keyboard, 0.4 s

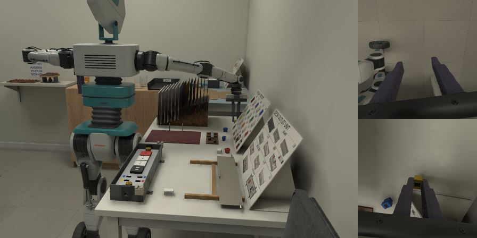R 368 528 1938, -1 98 -18, 100 0 -6, 17. L -663 385 2128, 0 100 0, -4 0 100, 60. Base. Camera 579, 0 26 97, 100 -1 0

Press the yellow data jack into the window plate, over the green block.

R> r91 k2 q12 j1 x17
